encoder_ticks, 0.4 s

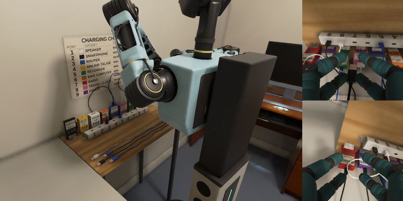R joints 97 70 -99 125 77 -65 -60, 474 -214 169, 38 18 -91, -47 88 -2, 27, tips 19 -22 131, 19 22 131, -19 18 131, -19 -18 131. L joints 141 -4 -129 111 108 -45 16, 430 -28 186, 40 0 -92, -14 99 -6, 17, tips 18 16 131, 19 -17 131, -19 -15 130, -19 12 129. Torso joints 691. Base. Camera -322 557 579, 68 -60 -42, -65 -76 5
3150,2841,920,3468,2926,1305,1365,27,19,-22,131,19,22,131,-19,18,131,-19,-18,131,3650,2008,583,3307,3275,1531,2228,17,18,16,131,19,-17,131,-19,-15,130,-19,12,129,691,0,0,2048

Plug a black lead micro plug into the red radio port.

3111,3001,884,3559,2968,1374,1106,27,19,-22,131,19,22,131,-19,18,131,-19,-18,131,3463,1989,511,3263,3022,1586,2379,17,18,16,131,19,-16,131,-19,1,124,-19,-2,123,692,0,0,2048
